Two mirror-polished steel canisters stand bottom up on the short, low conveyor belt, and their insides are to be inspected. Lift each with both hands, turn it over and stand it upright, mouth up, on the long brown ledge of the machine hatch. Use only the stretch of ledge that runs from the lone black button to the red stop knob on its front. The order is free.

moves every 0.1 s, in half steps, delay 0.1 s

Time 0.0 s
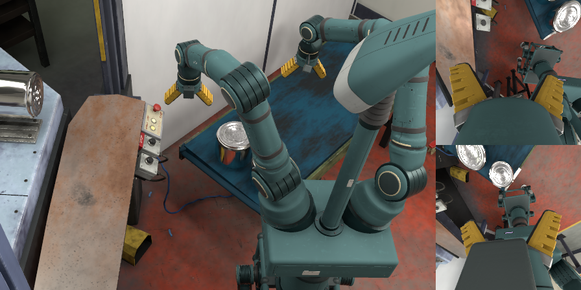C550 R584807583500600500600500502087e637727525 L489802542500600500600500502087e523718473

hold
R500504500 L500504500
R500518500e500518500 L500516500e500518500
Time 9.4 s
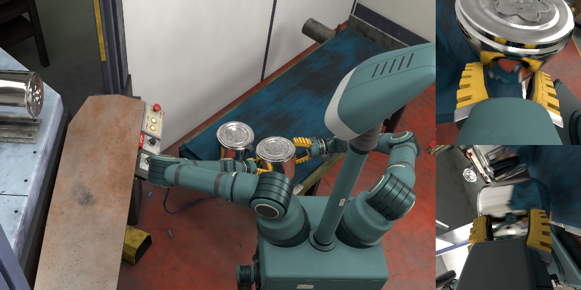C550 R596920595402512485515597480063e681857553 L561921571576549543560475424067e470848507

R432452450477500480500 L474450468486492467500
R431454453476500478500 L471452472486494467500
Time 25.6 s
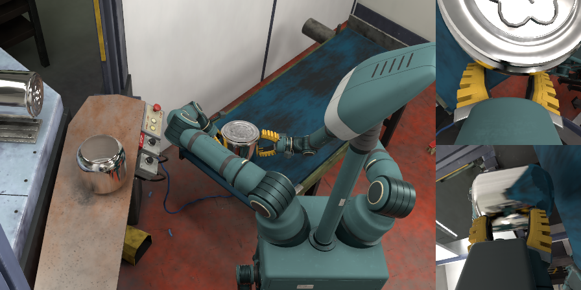C550 R563917602400503504502597478063e637843566 L521915598562578491512479403064e484827534

R473434457475490494500 L522436449474482473500
R474434455473492495500 L521436450474482473505
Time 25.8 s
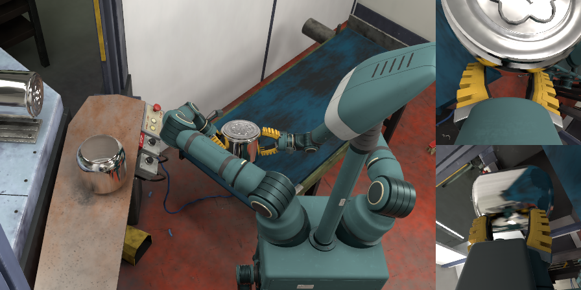C550 R563911599400505501505595468063e638834567 L521909592569572489517469406065e481824530

R474436455472492493500e486422498 L521438452476482474500
R473436453474492492500e481418493 L520440453476482474500
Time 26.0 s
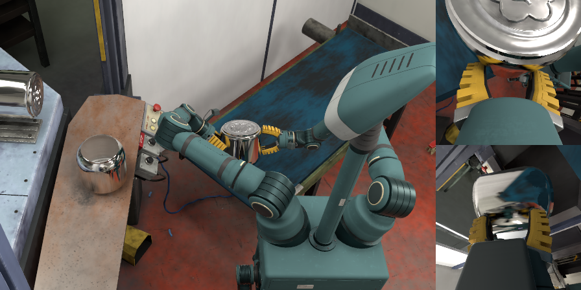C550 R563902594400508497508590457063e638821567 L521901585578562488521457412065e476820522

R471436449472492493500 L518438449475482474500
R471440449472492493500 L519442451475482474500
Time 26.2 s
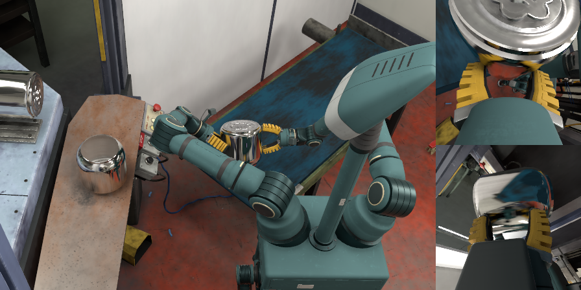C550 R563897591401510495511586450063e638817567 L521896581582556489522450416065e474818519

R470440450472490493500 L517444452475482474500
R468440447472492493500 L514444451475482474500
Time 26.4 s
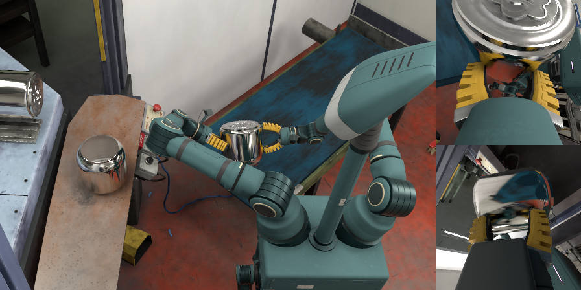C550 R562892586401512492515580442063e638810566 L521890575588547490523441423065e472815514

R466442443474492492500 L514444451475482474500
R466444443472494493500 L513446452475482474500e482484444
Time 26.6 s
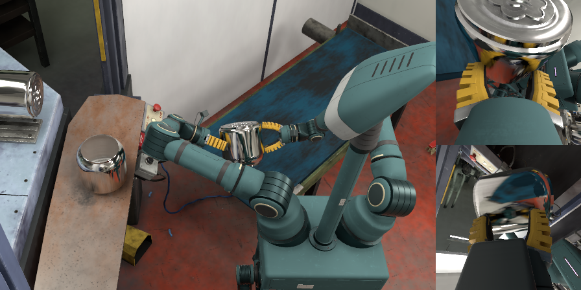C550 R561886582402514488519572434063e638803564 L520885570592539493523432430065e469813508

R464446442472494491500 L510448451475482474500
R460448439472494493500 L507450450474482477500
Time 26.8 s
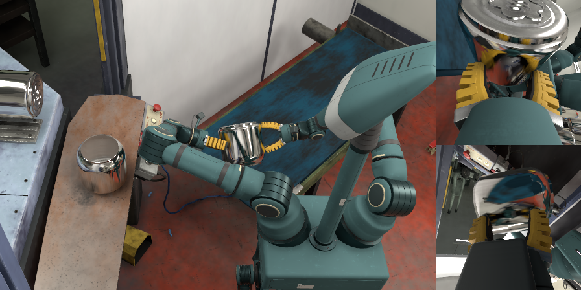C550 R560880577402516485522564427063e637796562 L520879564595530497522424439065e467810501

R458450440472494493500 L504450452474482479500
R456450439472494493500e470452474 L501452451474480477500
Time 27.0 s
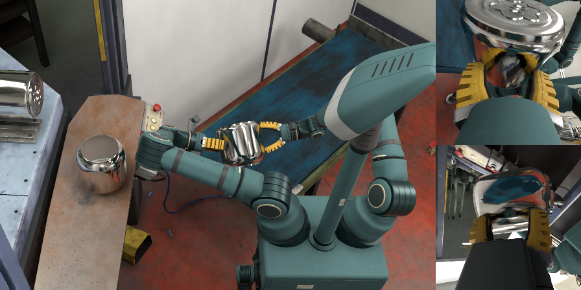C550 R558875571403517482525555421063e637791560 L518874558598522502520417447065e466808494

R453452438472496491500 L498454450474480477500
R450456437472496491500 L495458452473482480500
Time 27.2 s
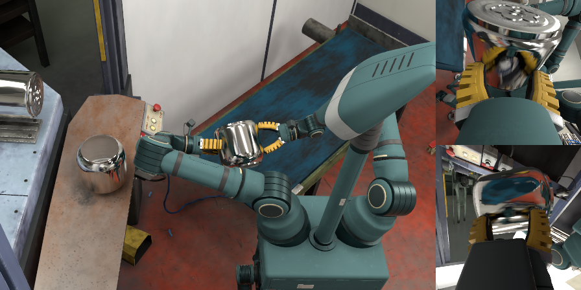C550 R555869565404518478528543414063e634783556 L516869551599513510516410459065e466802484

R448458436470498492500 L492458451472482482500
R445460435471498494500 L488460451472480482500
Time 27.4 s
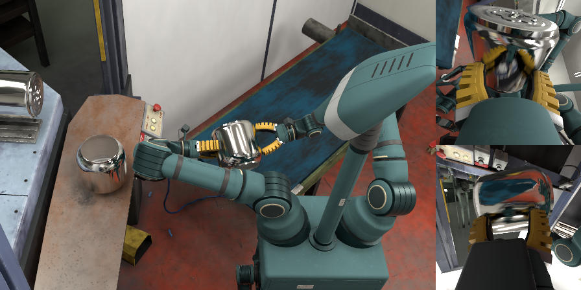C550 R552865559405519476529532410063e633779553 L513865546598508517512406470065e467798478

R440462435471498494500 L485462450473480484500
R439464436472500491500 L481464451471480485500
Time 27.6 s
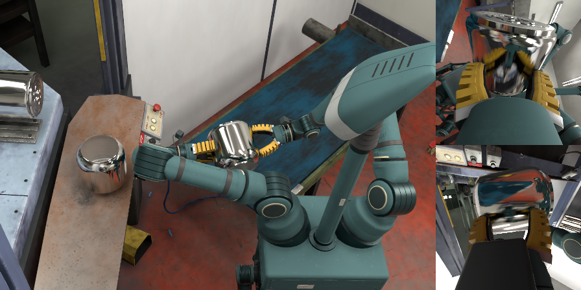C550 R549862555405519474530524407063e632778552 L510862541597505523510403478065e467795475

R436466435472500491500 L477466451472482487500
R431470433470500492500 L471468449472480487500
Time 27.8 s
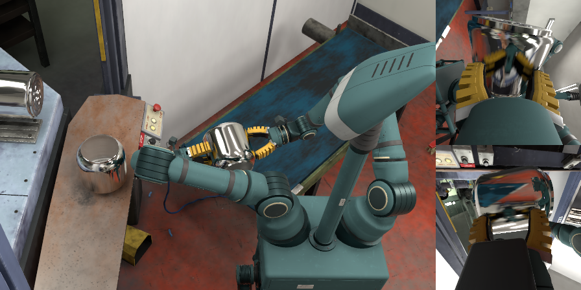C550 R545859549406520472530512405063e630775550 L506858535595503530506401489065e469790470

R431474433470502492500 L470474450471478490500
R428476432470504492500 L468474451471478490500
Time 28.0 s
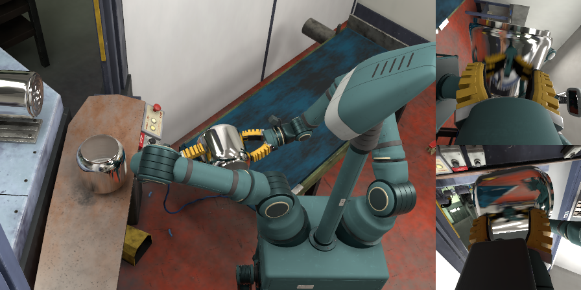C550 R540856543407519470531500405063e627773548 L501855529593502537502400500065e472785466

R425476431470504492500 L463476451470478492500
R423480432470502492500e446496479 L461478450469478495500
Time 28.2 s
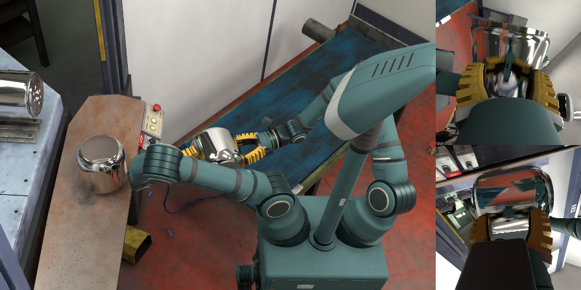C550 R534853537407519469530489405063e624772547 L495853523590503544498401511065e475780463

R422480433472502491500e443498478 L462480452469480495500
R418480430471502490500e444500480 L458478449469480495500
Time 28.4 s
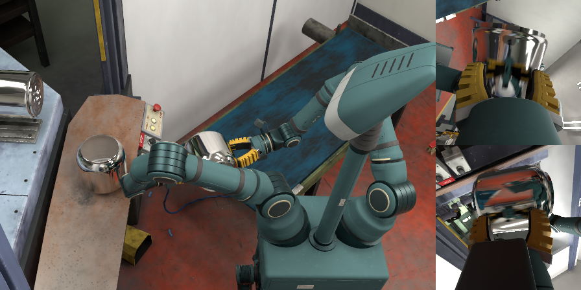C550 R527851529408518466528474408063e618772545 L487851515585509553494403525065e480773460

R418480430469502490500e444504480 L456478450468480498500
R416482431470502492500e442510481 L456480450468480498500e529462510
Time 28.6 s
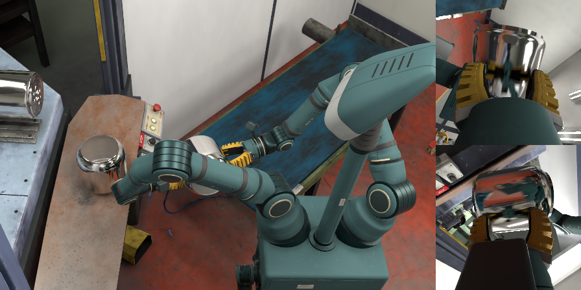C550 R520849522408518465527463411064e613773543 L481848508580514558491407536066e483770459

R415480432470502492500 L454480449468482498500
R412482431469502490500 L450480451467482500500
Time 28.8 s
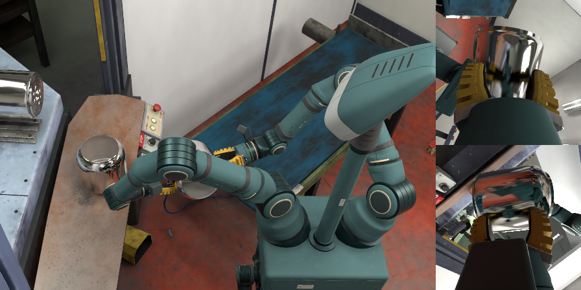C550 R513848516408516463526452416064e608774542 L474847502576521561487412546066e485767460

R410484432471500490500 L448482452467482500500
R408486433469500490500 L446486452465482501500
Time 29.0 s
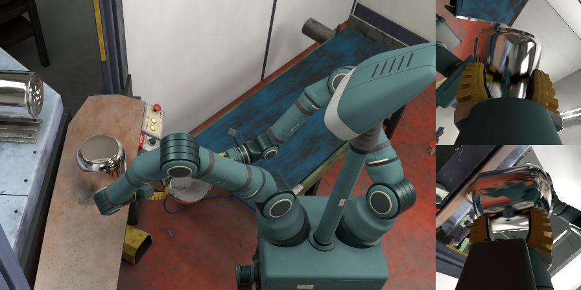C550 R506846510409514461524441423064e603776541 L466845495572530563484419556066e486766459

R407490436471500490500 L447490454466482503500
R408494437472500491500 L444494458466482503500
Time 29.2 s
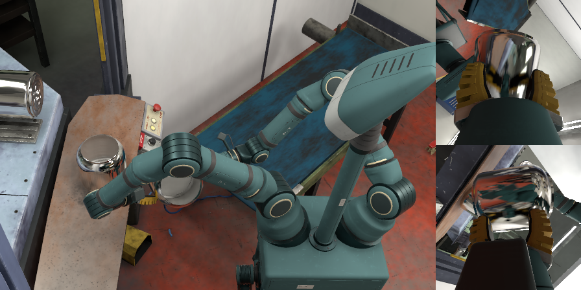C550 R500845505409513460523434428064e601778541 L460844491568536564481425563066e487766459

R407496440472502491500 L445496460468484502500
R406498443472502491500 L443500465467484505500
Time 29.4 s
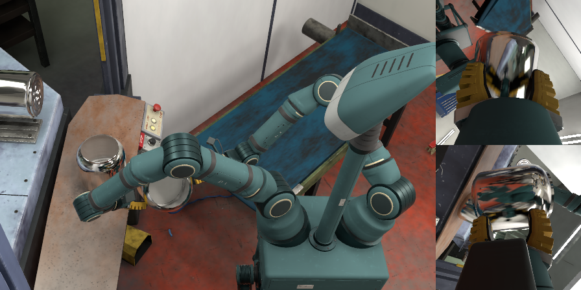C550 R490845498410510458520424438064e592784539 L451843483562548562477435573066e486767458

R405502445472500491500 L442502468467484505500
R405504450472500491500 L442506472467486505500
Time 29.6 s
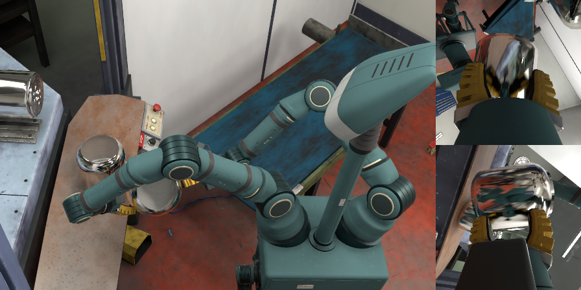C550 R482845494410508457518417447064e586790537 L442843478557557559474444579066e484769458

R402506453469502490500 L440508476465486506500
R401508459471504490500 L438512481465486506500e481522502
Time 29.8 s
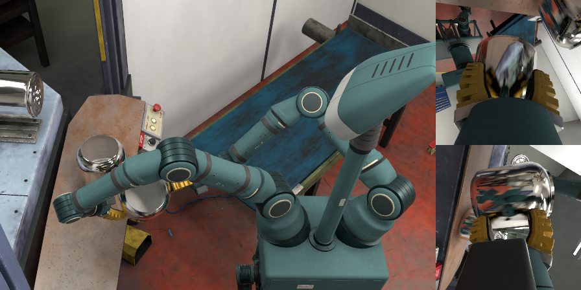C550 R473846490410505456516411457064e580797535 L434843474552565554470454584066e482772458

R403512464472504491500 L438516485466486507500
R405516472473504491500 L443522492467486509500
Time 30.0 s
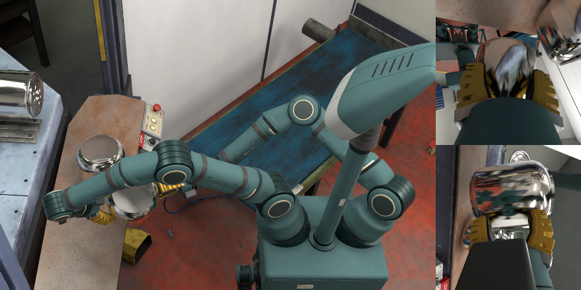C550 R465848487410502457513406467064e575804532 L426844470548574548466465587066e479776458

R406520479472506491500 L441526497467486509500
R408522488473508491504 L444530504466488507500
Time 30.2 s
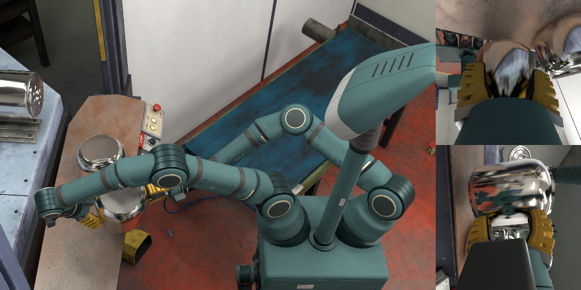C550 R458850486409501458511404475064e572808531 L420846468543580542464473589066e477778459

R412526496475510490500 L448536512469488508500
R422526504478512491500 L459536517473488508500
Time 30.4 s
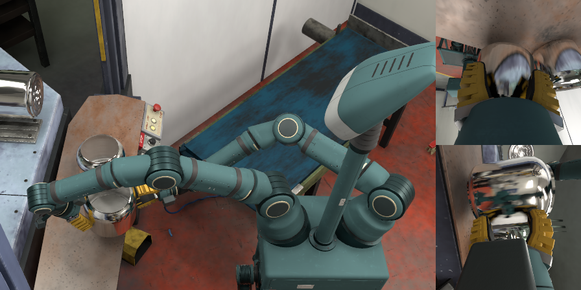C550 R450853486409499459508401485063e568816527 L412848467539586533460484590066e474783461

R432526506480514492500 L468534522477490507500
R445518506486512493500 L482528522482494504500
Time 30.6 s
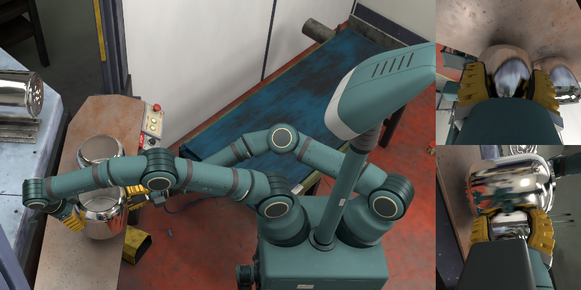C550 R444857487407499462504400493063e564822522 L406852468534591525455493589066e471788464

R458512500490508494500 L492524521488498503500
R469504495496506495506 L504516518
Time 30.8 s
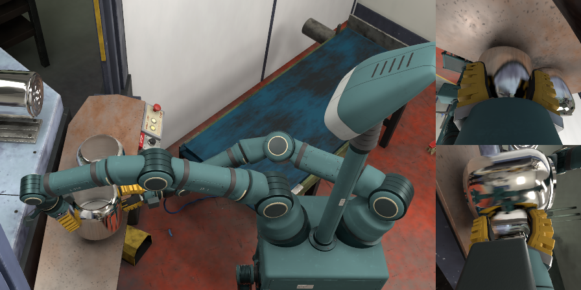C550 R439860489406499466502400498062e562827518 L402855469531593518452498588066e469791466

L511508515
hold
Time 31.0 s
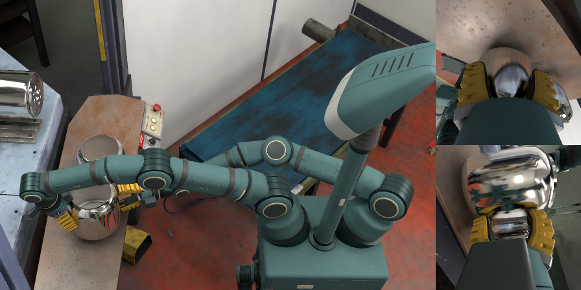C550 R438861490405499468501400500062e561829516 L400856470529594516451500587066e469792467

hold
hold
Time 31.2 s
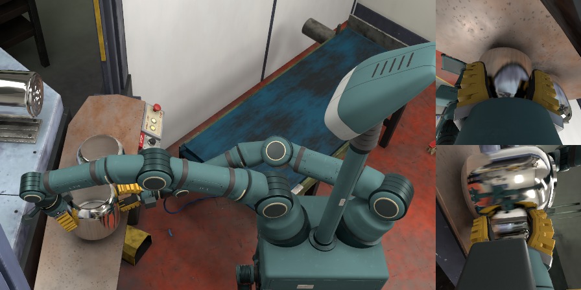C550 R438861490405499468501400500063e561829516 L400856470529594516451500587066e469792467

hold
R484494485 L516506510
R484498485 L514512511
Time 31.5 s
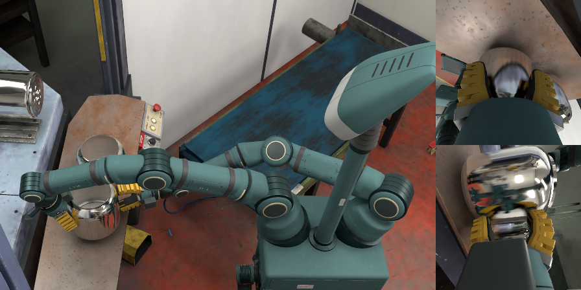C550 R438861490405499468501400500063e561829516 L400856470529594516451500587066e469792467

R482502486 L514516511
R482504484 L514516511
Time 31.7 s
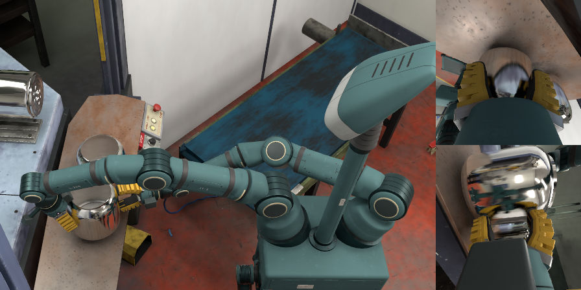C550 R438862490405499468501400500062e561830516 L400857470529594516451500587066e468793467

R483504484 L516516510
R484504485 L517516512
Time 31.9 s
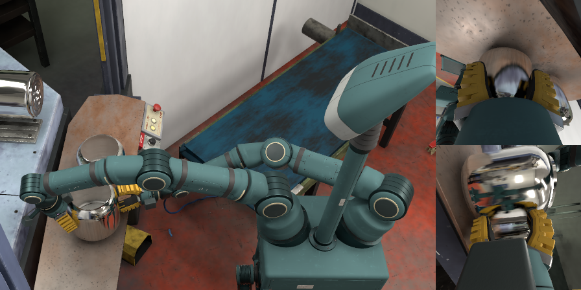C550 R438863490405499468501400500063e561831516 L400858470529594516451500587066e468793467

R484504485 L517518512
R484504485 L516518510
